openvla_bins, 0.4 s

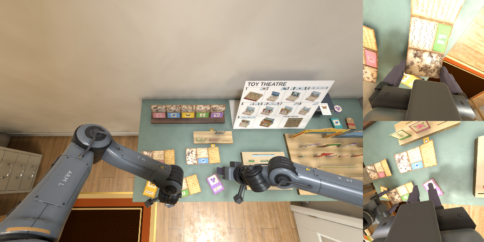R 187 226 720, -30 18 94, 95 11 29, 26. L -67 350 779, -10 39 92, 26 90 -35, 88. Base. Head 0 69. Camera 890, 0 -36 -93

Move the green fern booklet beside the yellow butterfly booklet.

128 128 128 128 128 128 70 127 132 137 128 128 128 229 128 128 128 128 128
